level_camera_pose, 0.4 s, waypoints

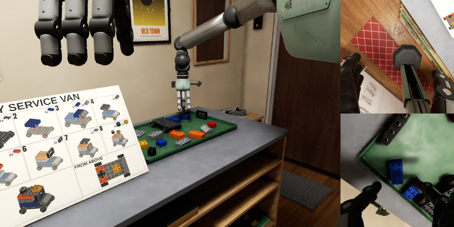R 56 323 1174, -1 100 -4, 1 -4 -100, 57, tips 0 -39 145, 23 103 129, 0 36 146, -23 103 129. L -70 1 274, 0 100 0, 10 0 99, 126, tips 0 76 145, 23 -74 147, 0 -74 147, -23 -74 147. Base. Camera 397, -1 29 96, 100 4 0
R514581544499600496501496400057t500500500i500500500m500500500r500500500 L482500318500600500510500599126t500500500i500500500m500500500r500500500 B500500500

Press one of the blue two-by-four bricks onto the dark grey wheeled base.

R515586543499600496501496400047t500507500m500493500 L482500318500600500510501599126
